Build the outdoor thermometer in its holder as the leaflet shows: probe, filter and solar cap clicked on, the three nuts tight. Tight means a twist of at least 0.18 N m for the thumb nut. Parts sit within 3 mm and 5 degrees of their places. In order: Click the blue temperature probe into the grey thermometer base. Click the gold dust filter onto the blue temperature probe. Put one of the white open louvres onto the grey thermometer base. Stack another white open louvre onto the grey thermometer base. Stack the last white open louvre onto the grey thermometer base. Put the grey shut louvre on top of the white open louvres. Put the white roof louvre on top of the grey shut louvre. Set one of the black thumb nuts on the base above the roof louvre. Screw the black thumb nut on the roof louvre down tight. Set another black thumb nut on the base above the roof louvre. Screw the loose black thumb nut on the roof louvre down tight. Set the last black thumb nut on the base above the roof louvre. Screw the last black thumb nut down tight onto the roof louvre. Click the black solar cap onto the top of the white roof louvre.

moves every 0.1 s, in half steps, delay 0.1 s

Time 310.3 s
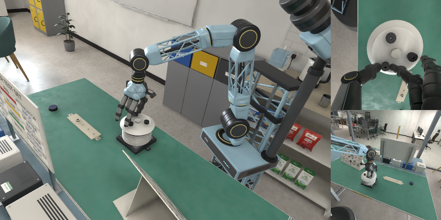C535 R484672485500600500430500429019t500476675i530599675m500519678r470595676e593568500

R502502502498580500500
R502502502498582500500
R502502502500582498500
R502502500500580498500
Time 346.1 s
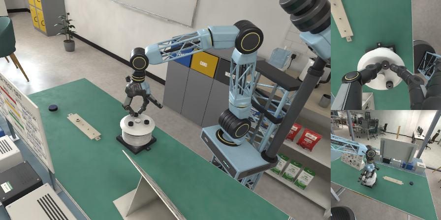C535 R485671485500600500583500556025t500476675i530625657m500524678r470625657e595568495

R500494500500466500500t500496501m500502500
R500498502500434500500
R498500500500420500500m500499500
R498500500500418500500
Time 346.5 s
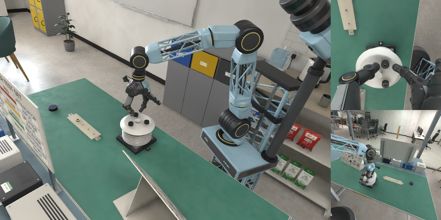C535 R484670485500600500560500580033t500471675i530625657m500528678r470625657e595568496

R500500500500418502500
R500500500500418502500
R500498502500418500500
R498500500500420500500
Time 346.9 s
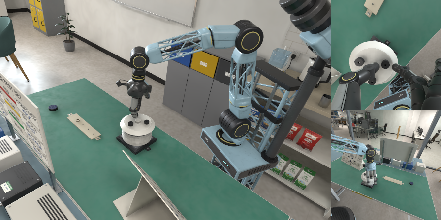C535 R484670485500600500501500600033t500471676i530625657m500527678r470625657e595567496

R500500500500420500500
R500500500500418500500
R498500500500418500500
R500500498500418500500
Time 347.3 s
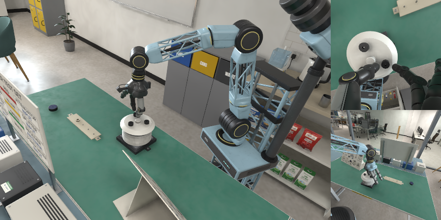C535 R484670485500600500442500582033t500471676i530625657m500527678r470625657e594568497

R500500498500418500500
R500500500500420500500
R500500500500420500500
R500500500500418502500
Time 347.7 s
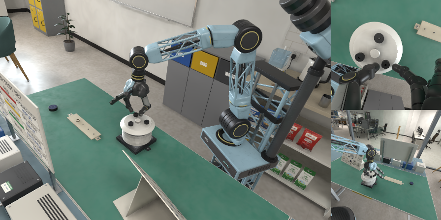C535 R484670485500600500405500533033t500471676i530625657m500527678r470625657e594568498

R500500500500418502500
R500500498500418500500
R500500498502420500500
R500500500502420500500
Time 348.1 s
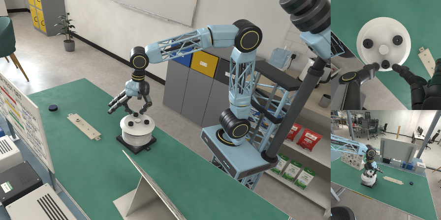C535 R484670485500600500404500470033t500471676i530625657m500527678r470625657e594568498

R502498500500418500500
R500500500500418500500
R500500500500418500500
R500500500500422500500
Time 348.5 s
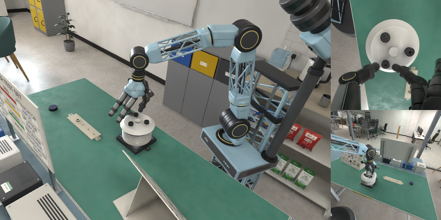C535 R484670485500600500440500420033t500471676i530625657m500527678r470625657e594567499

R500504500500448500500
R502512498500480500500
R500516500
R500516502
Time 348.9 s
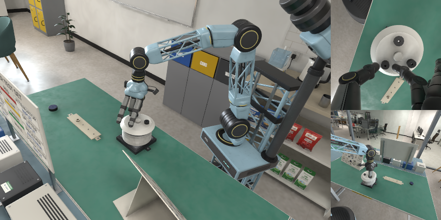C535 R484671485500600500468500405033t500471676i530625657m500527678r470625657e594568499

R500510500
hold
R500500500
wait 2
Rt500501500m500498500
Rt500504500m500495500
R500500500502498500500t500508500m500491500
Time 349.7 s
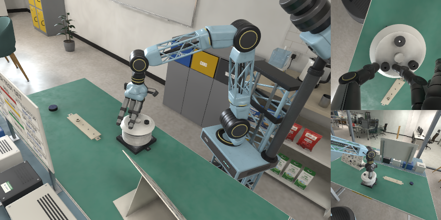C535 R484673485500600500468500405032t500471676i530625657m500526678r470625657e593568499

R500500500502502500500t500510501m500489500
R500500498500516500500t500509500m500494499
R500500498500528500500t500500499m500498499
R500502498500534500500t500510496i500496503m500484494r500498502
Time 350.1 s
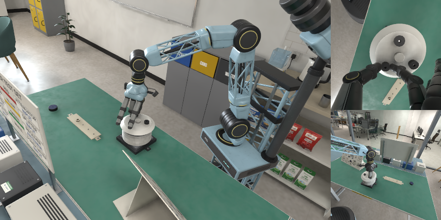C535 R484673485500600500460500408017t500478677i530625657m500519678r470625657e593568499

R498502498500536500500t500519492i500493506m500470487r500494505
R500500500500536500500t500526489i500493506m500464481r500491508
R500500502500534500500i500492506m500466482r500492507
R500500502498534500500t500524489i500492506r500492506
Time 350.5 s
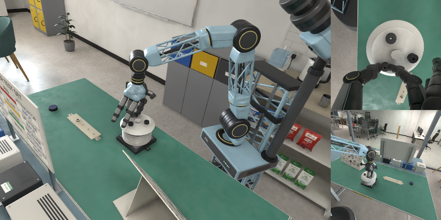C535 R484673485500600501437501422011t500480675i530618662m500514677r470618662e593568498

R500500500500536500500i500492506m500466481r500492506
R500500500500536500500i500492505r500494504
R500500500500534500500i500492505r500498501
R500500500500534500500i500492505
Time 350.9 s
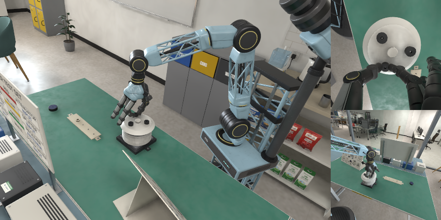C535 R484673485500600500419500442013t500479675i530608669m500515677r470607671e593568498

R500500500500536500500i500492505
R500500500500536500500i500492504m500464481
R500500500500536500500
R500500500500536500500
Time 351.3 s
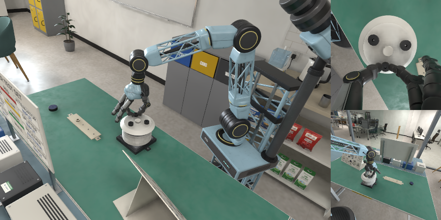C535 R484673485500600500406500466014t500479676i530599675m500516678r470603673e593568498

R500500500500536500500i500497501m500463480r500505497
R500500500500534500500
R500500500500534500500
R500500500500536500500
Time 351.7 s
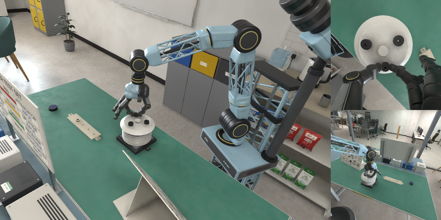C535 R484673485500600500400500492016t500478676i530595676m500517678r470607671e594568498

R500500500500534500500
R500500500500522498500
hold
hold
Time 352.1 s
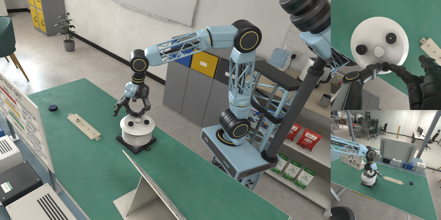C535 R484673485500600500401500512017t500478676i530595676m500518678r470608670e593568497

R500500500500516500500
R500502500500532500500
R500500500500538500500
R500500500500538500500
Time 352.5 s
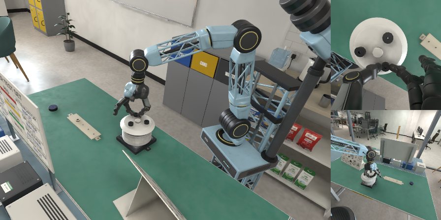C535 R484673485500600500403500526017t500478676i530595676m500518678r470608670e593568497

R500502500500540500500
R500500500500540500500
R500500500500538498500
R500502500500538498500
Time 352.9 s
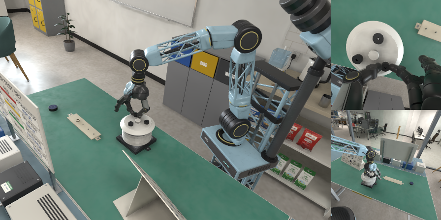C535 R484673485500600500415499553017t500478676i530595676m500518678r470608670e593568497

R500502500500540500500
R500500500498536500500
R500500500498522500500
R500500500500510500500
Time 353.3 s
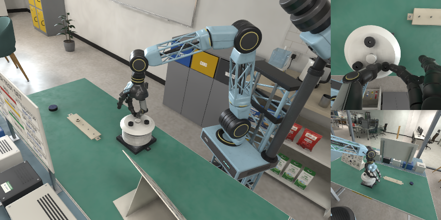C535 R484673485500600500431500573017t500478676i530595676m500518678r470608670e594568496

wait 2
Rt500519493m500470486
R500498500t500507498m500489496
Rt500499500m500500501
R500494500m500501500
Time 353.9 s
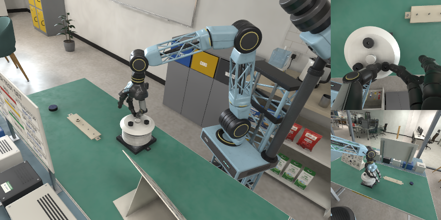C535 R484673485500600500433500574019t500477676i530595676m500519678r470608670e594568496

R500484500
R496474502t500499499i500502499m500501499r500501499
R475464510498502506500t500497499m500503499
R447462520499504514500t500493500i500513493m500508500r500508495
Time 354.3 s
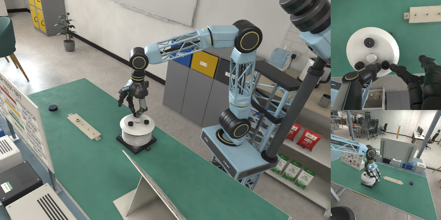C535 R483669485499600500433499574020t500476676i530595676m500520678r470607671e594568497

R430476527498506526500t500490500i500517491m500510500r500511492
R422492530497510538500t500489500i500516490m500511500r500509493
R424500530495514544500t500488500i500515490m500511500r500512491
R424502528493514547500t500488500i500513490m500512500
